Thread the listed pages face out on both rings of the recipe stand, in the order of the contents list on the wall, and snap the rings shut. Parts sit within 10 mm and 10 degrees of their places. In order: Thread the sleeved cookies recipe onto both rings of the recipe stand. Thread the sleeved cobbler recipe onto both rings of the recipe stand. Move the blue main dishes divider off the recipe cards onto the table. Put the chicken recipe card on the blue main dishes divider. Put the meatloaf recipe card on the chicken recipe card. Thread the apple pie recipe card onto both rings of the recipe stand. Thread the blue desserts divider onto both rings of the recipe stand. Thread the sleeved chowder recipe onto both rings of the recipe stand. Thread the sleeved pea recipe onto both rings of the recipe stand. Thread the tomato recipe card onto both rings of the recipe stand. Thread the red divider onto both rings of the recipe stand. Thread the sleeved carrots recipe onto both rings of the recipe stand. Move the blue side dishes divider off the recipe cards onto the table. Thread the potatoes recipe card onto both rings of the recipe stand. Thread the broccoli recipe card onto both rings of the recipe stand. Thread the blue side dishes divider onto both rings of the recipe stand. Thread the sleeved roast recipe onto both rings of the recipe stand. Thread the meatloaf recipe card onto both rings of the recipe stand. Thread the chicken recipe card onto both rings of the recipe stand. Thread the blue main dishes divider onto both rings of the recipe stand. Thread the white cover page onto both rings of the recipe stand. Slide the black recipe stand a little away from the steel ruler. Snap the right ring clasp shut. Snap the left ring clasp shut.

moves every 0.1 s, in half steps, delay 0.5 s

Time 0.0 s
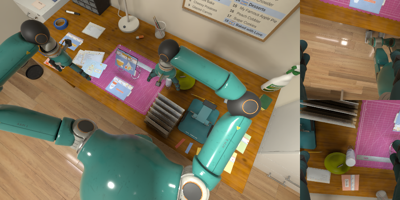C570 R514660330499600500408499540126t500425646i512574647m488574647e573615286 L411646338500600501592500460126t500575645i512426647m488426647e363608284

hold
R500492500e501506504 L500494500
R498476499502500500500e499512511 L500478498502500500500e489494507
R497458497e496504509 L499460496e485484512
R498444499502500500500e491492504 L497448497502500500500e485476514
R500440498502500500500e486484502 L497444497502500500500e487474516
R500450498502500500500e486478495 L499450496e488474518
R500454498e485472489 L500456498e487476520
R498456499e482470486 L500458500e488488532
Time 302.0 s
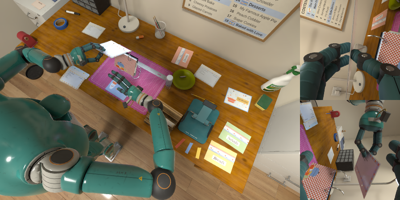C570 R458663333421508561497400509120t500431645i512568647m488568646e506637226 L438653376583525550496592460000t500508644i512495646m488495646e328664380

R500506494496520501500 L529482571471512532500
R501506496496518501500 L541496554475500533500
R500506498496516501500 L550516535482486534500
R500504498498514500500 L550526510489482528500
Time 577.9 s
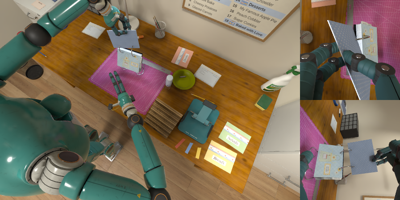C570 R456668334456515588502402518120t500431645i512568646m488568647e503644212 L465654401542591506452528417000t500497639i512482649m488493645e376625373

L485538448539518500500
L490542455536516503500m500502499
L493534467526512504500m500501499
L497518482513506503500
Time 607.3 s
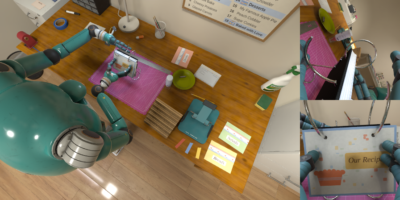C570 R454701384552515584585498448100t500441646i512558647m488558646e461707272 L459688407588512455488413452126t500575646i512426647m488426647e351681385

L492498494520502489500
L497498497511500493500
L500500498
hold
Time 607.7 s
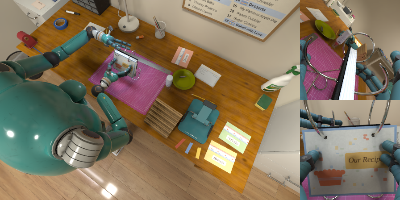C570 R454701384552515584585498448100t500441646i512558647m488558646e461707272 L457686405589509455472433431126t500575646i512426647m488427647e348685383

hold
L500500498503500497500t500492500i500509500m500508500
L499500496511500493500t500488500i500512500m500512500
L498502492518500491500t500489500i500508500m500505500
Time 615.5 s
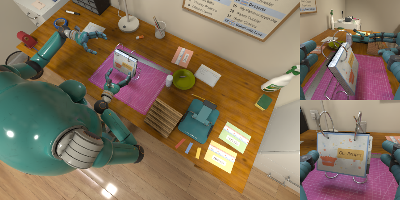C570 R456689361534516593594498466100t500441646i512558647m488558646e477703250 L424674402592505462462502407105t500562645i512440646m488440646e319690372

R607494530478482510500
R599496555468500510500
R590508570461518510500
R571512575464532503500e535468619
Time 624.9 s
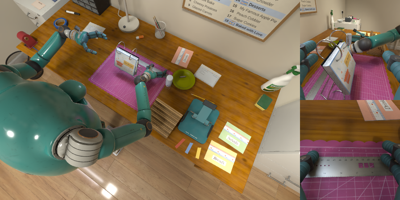C570 R514733393553552567582486445100t500441645i512558647m488558646e488692281 L424674402593505462462502407105t500562645i512440646m488440646e319690372

Rt500499499
hold
Rt500498499
hold
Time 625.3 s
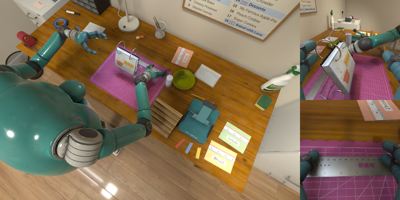C570 R514733393553552567582487445100t500441646i512558647m488558646e488692281 L424674402593505462462502407105t500562645i512440646m488440646e319690372

hold
hold
hold
hold
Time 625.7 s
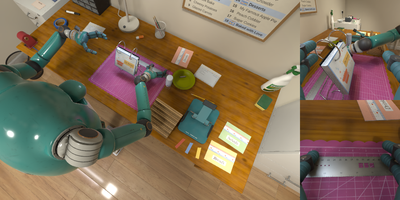C570 R514733393553552567582487445100t500441646i512558647m488558646e488692281 L424674402593505462462502407105t500562645i512440646m488440646e319690372

Rt500499500
hold
hold
hold
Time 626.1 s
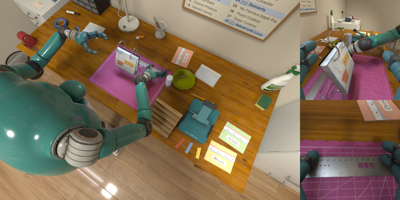C570 R514733393553552567582486445100t500441645i512558647m488558646e488692281 L424674402593505462462502407105t500562645i512440646m488440646e319690372

hold
hold
hold
hold
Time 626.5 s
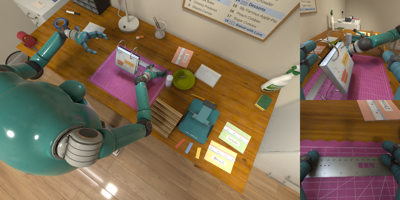C570 R514733393553552567582486445100t500441645i512558647m488558646e488692281 L424674402593505462462502407105t500562645i512440646m488440646e319690372

hold
hold
hold
hold
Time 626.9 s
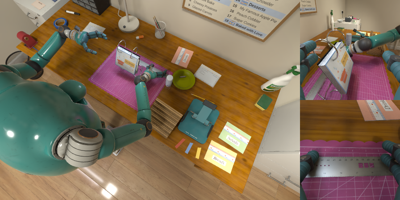C570 R514733393553552567582486445100t500441646i512558647m488558646e488692281 L424674402593505462462502407105t500562645i512440646m488440646e319690372

hold
hold
R505486497
R511468493e523486492
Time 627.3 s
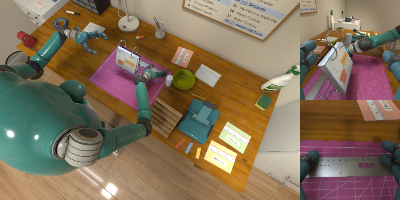C570 R514733393553552567582486445100t500441646i512558647m488558646e488692281 L424674402593505462462502407105t500562645i512440646m488440646e319690372

R515438488t500500499e534478487
R514418484t500501500e537474484
R509406479e537472482
R500406477e533472485
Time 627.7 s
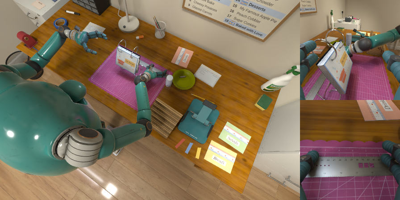C570 R514733393553552567582486445100t500441645i512558647m488558646e488692281 L424674402593505462462502407105t500562645i512440646m488440646e319690372

R493406473e530474488
R486408469e528476489
R477416458e523482484
R466426449e517488479
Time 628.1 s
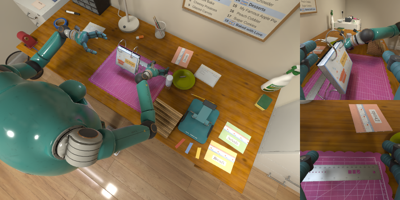C570 R517719390553552566582486445100t500441645i512558647m488558646e494688278 L424674402593505462462502407105t500562645i512440646m488440646e319690372

R456444435e510496473
R450460426e504504468
R445474423e499510465
R443482422e495512466
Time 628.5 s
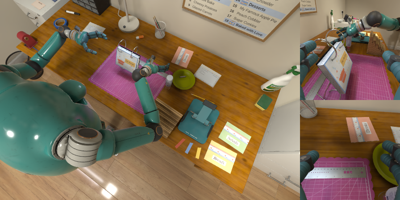C570 R514699384553552567582486445100t500441645i512558647m488558646e501683274 L424674402592505462462502407105t500562645i512440646m488440646e319690372

R444484426e493514471
R447486429e490514478
R459492446e492512484
R475494465e494506491
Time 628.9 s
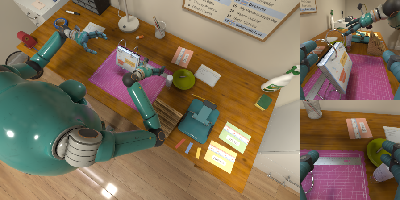C570 R504687370553552567582486445100t500441645i512558647m488558646e503682268 L424674402592505462462502407105t500562645i512440646m488440646e319690372

R488496485
hold
R500502500
hold
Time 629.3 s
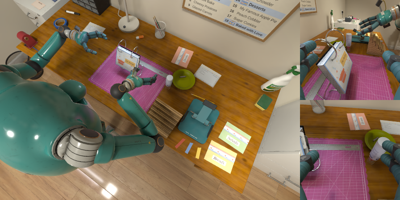C570 R492684354553552567582486445100t500441645i512558647m488558646e502684262 L424674402592505462462502407105t500562645i512440646m488440646e319690372

hold
hold
hold
hold
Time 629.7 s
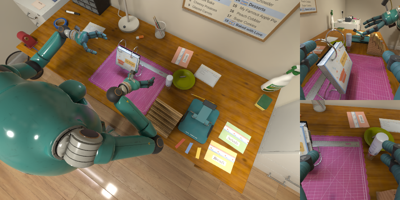C570 R490683351553552567582486445100t500441645i512558647m488558646e501685261 L424674402593505462462502407105t500562645i512440646m488440646e319690372

hold
hold
hold
hold
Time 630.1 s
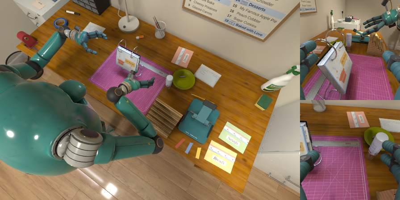C570 R490683351553552567582486445100t500441645i512558647m488558646e501685260 L424674402593505462462502407105t500562645i512440646m488440646e319690372

hold
hold
hold
hold
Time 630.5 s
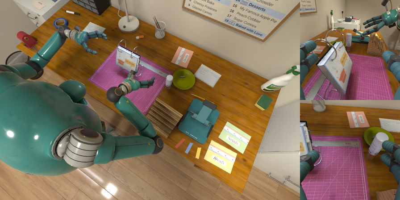C570 R490683351553552566582486445100t500441645i512558647m488558646e501685260 L424674402593505462462502407105t500562645i512440646m488440646e319690372

done
